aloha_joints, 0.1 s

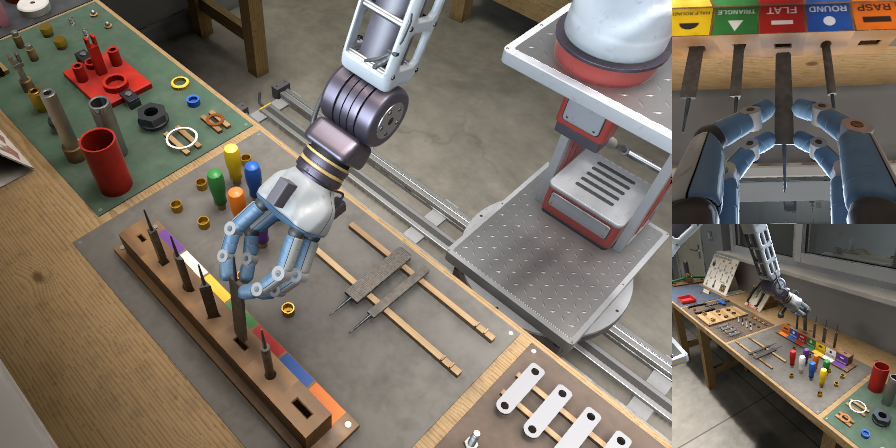R joints 9 44 116 -13 -30 -84, 885 -74 181, 76 0 -65, 0 100 0, 15, tips 18 -16 146, 18 16 146, -18 16 146, -18 -17 147. Torso joints 532. Camera 1086 286 786, -44 -45 -78, -72 69 0
[0.153, 0.776, 2.021, -0.235, -0.530, -1.463, 0.12, 0.018, -0.016, 0.146, 0.018, 0.016, 0.146, -0.018, 0.016, 0.146, -0.018, -0.017, 0.147, 0.532]

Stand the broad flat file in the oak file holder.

[0.151, 0.783, 2.009, -0.232, -0.534, -1.466, 0.12, 0.018, -0.016, 0.147, 0.018, 0.016, 0.147, -0.018, 0.007, 0.144, -0.018, -0.008, 0.144, 0.532]
